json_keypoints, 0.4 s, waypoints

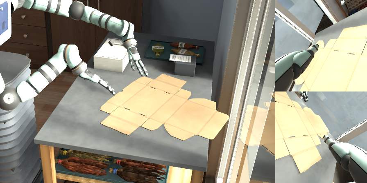R 525 -40 141, 2 -1 -100, 100 2 2, 25, tips 47 87 63, 22 121 81, 3 129 85. L 643 214 134, 2 -2 -100, -74 67 -3, 24, tips 47 -87 62, 22 -119 84, 3 -129 86. Base. Camera 942 -1353 982, -15 84 -51, 98 20 4
{"right": {"points": [523.1, -38.1, 260.8, 502.5, -40.0, 140.5, 547.4, -39.1, 141.2], "thumb": [47.0, 87.1, 62.5], "index": [22.2, 120.9, 81.4], "middle": [3.2, 128.6, 85.4]}, "left": {"points": [640.0, 216.8, 254.3, 626.2, 228.9, 133.7, 658.8, 199.2, 135.0], "thumb": [46.7, -87.1, 62.3], "index": [22.2, -119.0, 83.5], "middle": [3.2, -128.6, 85.6]}, "base": [0.0, 0.0, 0.000]}

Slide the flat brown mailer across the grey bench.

{"right": {"points": [563.6, 17.7, 254.5, 545.4, 17.4, 133.9, 590.1, 18.3, 135.4], "thumb": [48.2, 87.0, 62.9], "index": [22.1, 121.1, 81.4], "middle": [3.2, 128.6, 85.3]}, "left": {"points": [640.1, 217.4, 253.8, 626.1, 229.7, 133.2, 659.1, 199.6, 134.6], "thumb": [46.7, -87.0, 62.4], "index": [22.2, -120.1, 82.5], "middle": [3.3, -128.7, 85.5]}}
